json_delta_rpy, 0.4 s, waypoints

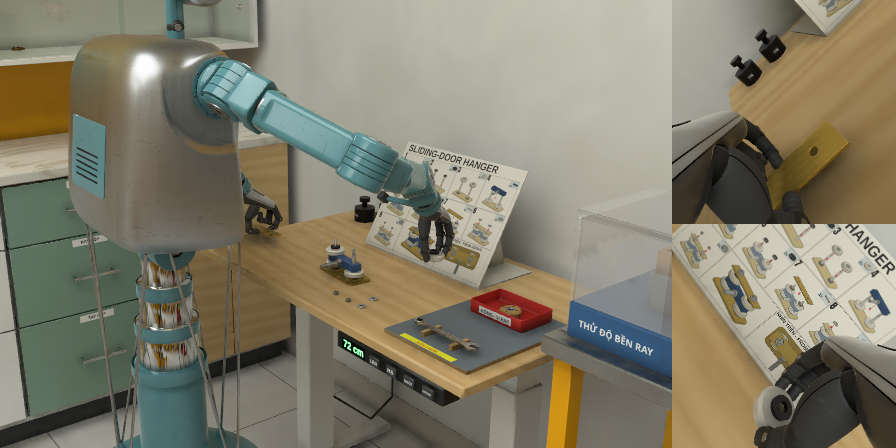R 516 -331 101, 0 0 -100, 97 26 0, 41, tips 16 19 124, 21 75 125, 4 75 125. L 406 231 18, 0 -1 -100, -100 1 0, 17, tips 17 -25 106, 17 -68 108, 6 -45 63. Base. Camera -743 -1645 749, 57 76 -31, 80 -60 0

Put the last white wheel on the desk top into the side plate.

{"right": {"position": {"x": -67.3, "y": 129.2, "z": 19.2}, "rotation": {"roll": 0.1, "pitch": 0.1, "yaw": -3.2}, "grip": 0.27, "thumb": {"thumb_x": 0.9, "thumb_y": 15.1, "thumb_z": -3.0}, "index": {"index_x": -0.6, "index_y": -10.4, "index_z": -1.8}, "middle": {"middle_x": 0.4, "middle_y": -6.1, "middle_z": -1.3}}, "left": {"position": {"x": 0.0, "y": 0.1, "z": 0.3}, "grip": 0.02, "thumb": {"thumb_x": -0.3, "thumb_y": -5.8, "thumb_z": -2.7}, "index": {"index_x": 1.1, "index_y": 8.3, "index_z": -3.1}, "middle": {"middle_x": 0.0, "middle_y": 0.5, "middle_z": 0.6}}}
